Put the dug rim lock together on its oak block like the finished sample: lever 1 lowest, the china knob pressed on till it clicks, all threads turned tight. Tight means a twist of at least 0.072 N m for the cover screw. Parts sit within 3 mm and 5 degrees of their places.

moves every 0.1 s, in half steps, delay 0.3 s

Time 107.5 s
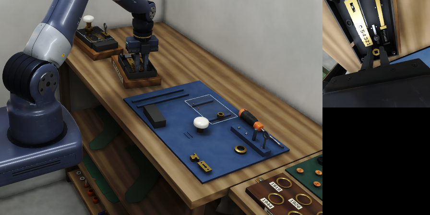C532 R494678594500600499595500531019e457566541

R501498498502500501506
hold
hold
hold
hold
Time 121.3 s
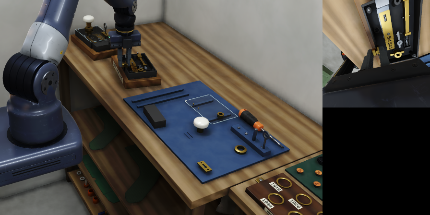C532 R478675598501600499595500530019e448563541

R499510498
R499510498
R499510498
R499510496
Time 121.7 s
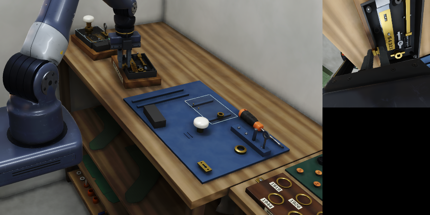C532 R478677598501600499595499530019e449563541

R499508496
R499506498
R499504498
hold
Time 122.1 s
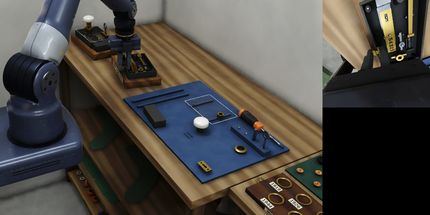C532 R478679598501600499595499530019e449564542

hold
R499500498500500500510
R499500498500500500506
hold
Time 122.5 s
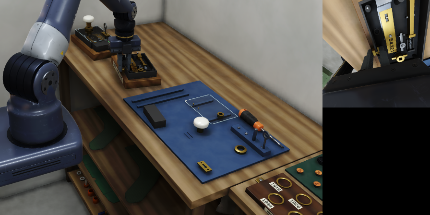C532 R478680598501600499595499530019e449565543

hold
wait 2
R501488496
R503476497
R508466492502504501500
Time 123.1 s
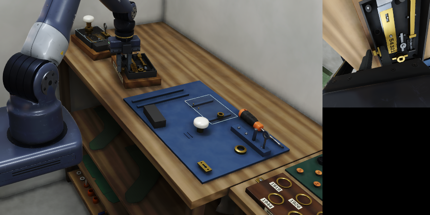C532 R478681598501600499595500530025e449565543

R519464484502510501507
R542474465500520500500
R563490450499528502500
R585496435500538500500
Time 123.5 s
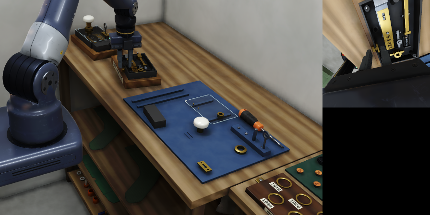C532 R479675597501600500596499528025e449563541

R596498426500544500500
R599500422500546500500
R601500423500546500500
R603498423500546500500
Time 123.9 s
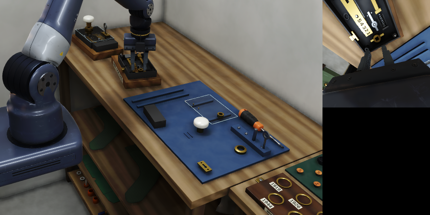C532 R494673585500600500600500504032e454560534

R601498423498548499500
R599498422499548498500
R601500421501546498500
R601500423500546500500
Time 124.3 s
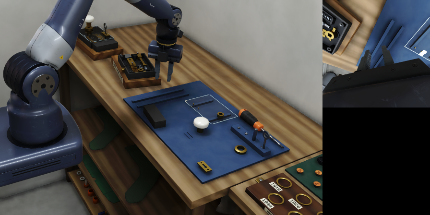C532 R516673568499600500595501469032e465561527

R601500421498546499500
R598506424499546498500
R595514428501544498500
R581526436500538500500
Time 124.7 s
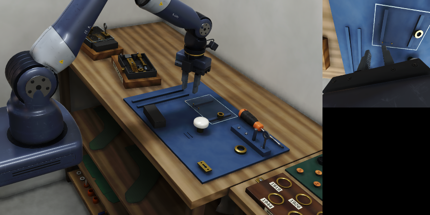C532 R538673551499600500578501437032e476565519

R561532450500530500500
R539526471501518498500
R518516486501508498500
hold
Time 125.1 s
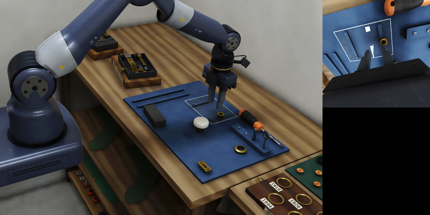C532 R558678536499600500555500416032e489574513

R501500498
hold
R498500499
hold
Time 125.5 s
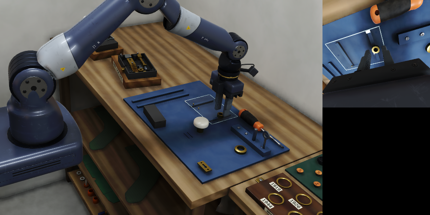C532 R562681533500600500550500413032e493578511

hold
R496498499
R496498501
hold
hold
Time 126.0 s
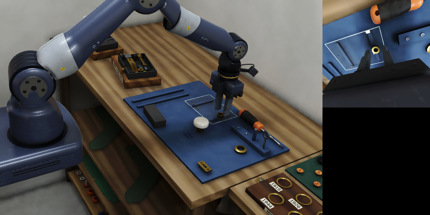C532 R562681533500600500550500413032e493579512

hold
R497506497
R497514497
R499516498
R498512499
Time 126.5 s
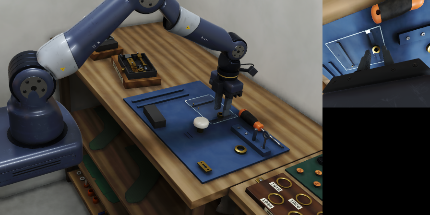C532 R561681534500600500550500413032e493578512

R498506499
R498502499
hold
R500500500498500499468
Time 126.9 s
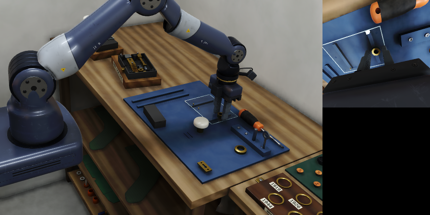C532 R561684533500600500550500413032e494580512

hold
hold
hold
R499498498
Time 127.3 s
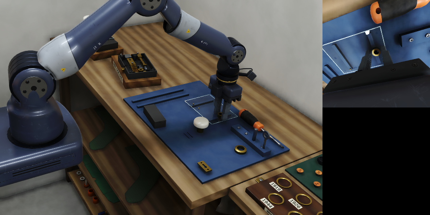C532 R561685534500600499550499413024e494580512

R499498498
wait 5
R499498498
hold
hold
hold
R500490500
R498478499
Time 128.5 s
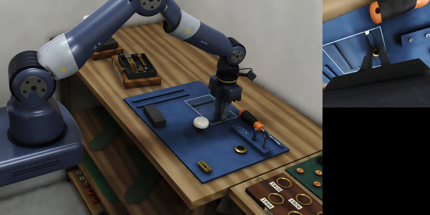C532 R561685533500600499550499413021e494580512

R490456506502502501500
R479436515
R460436533500504500500
R439448550500506500500
R420470568500506500500
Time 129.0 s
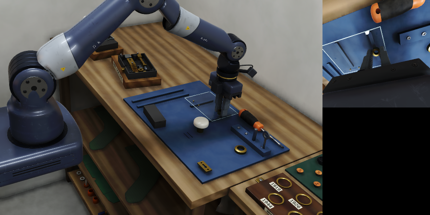C532 R561680534500600500549500413021e492578512

R409488578500506500500
R404496582499508502500
R405498581501508502500
R405498581502508501500
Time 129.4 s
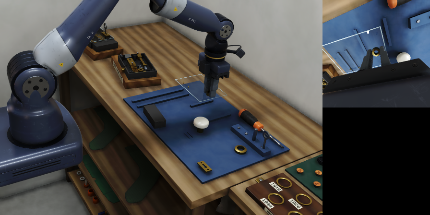C532 R549670545500600499546499411021e482568515

R405498581500508500500
R402498582500508500500
R405498581502508501500
R405498581502508501500
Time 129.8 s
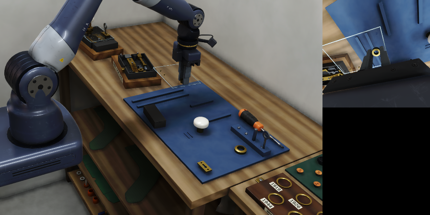C532 R528669563500600499540499409021e471563523

R410500576502508501500
R424504563501506502500
R442508549501504502500
R463510532500504500500
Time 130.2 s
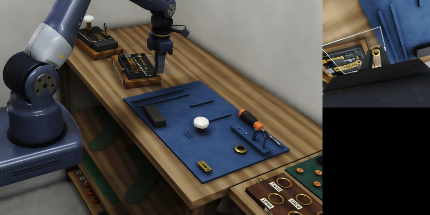C532 R507669582501600499534499406021e461562532

R482510514
R493506502
hold
hold
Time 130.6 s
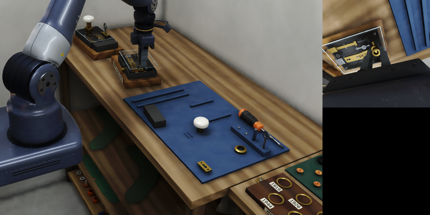C532 R494671594500600499531498405021e456563538

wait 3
R501498496
hold
hold
R501498498
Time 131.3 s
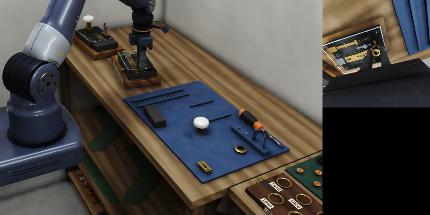C532 R493672594500600499530499405021e455564539

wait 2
R501502498
R501504498501500502500
R501504496
R499504496
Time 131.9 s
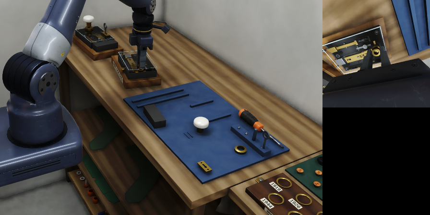C532 R494672594500600499530499405021e456564539

R499504498
R498502499
R499502498
R501502498
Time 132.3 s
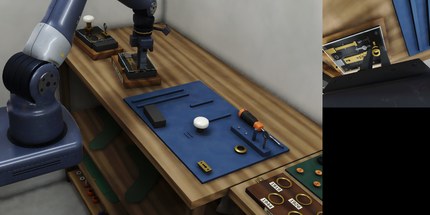C532 R494674594499600499530499405021e456564539

hold
R501500498
hold
hold
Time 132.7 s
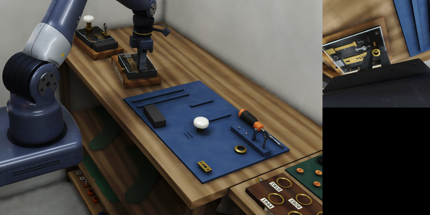C532 R494675594499600499530499405021e457565539

R499498496500500500510
R499498496500500500506
hold
hold
hold
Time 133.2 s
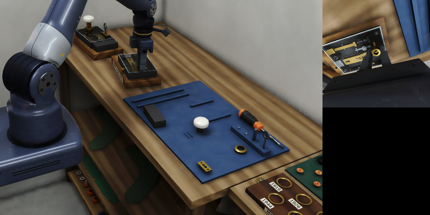C532 R494675594499600499531499405028e457565539

hold
R501488498
R501478496
R509474490
R520478478500496500492
R542486457500492500500
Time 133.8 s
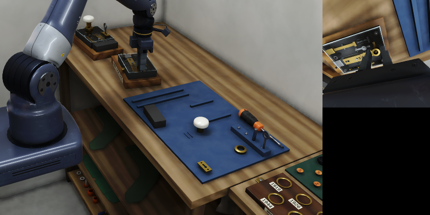C532 R494674594499600499531499405027e456565539

R564494438501490498500
R581498420501486498500
R590498410500484500500
R595498407500484500500
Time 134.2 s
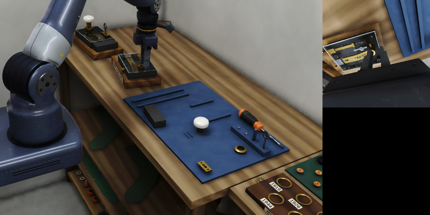C532 R499670589499600499533499406019e458562535

R595498407500484500500
R595500407500484500500
R594500409501486498500
R595500407501484498500
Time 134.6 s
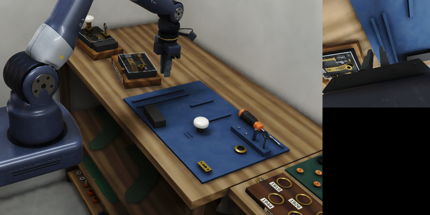C532 R518670571500600499544500410019e466562526

R593498406500484500500
R592498408498484499500
R592502410499484498500
R592512410501484498500
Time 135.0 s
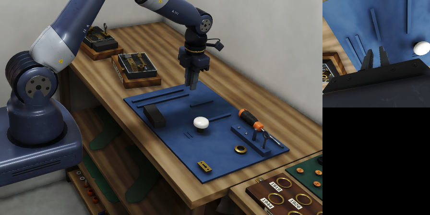C532 R539670550500600500554500416019e477565517

R592524410500486500500
R578536423500488500500
R559540441499490498500
R537530462499494498500
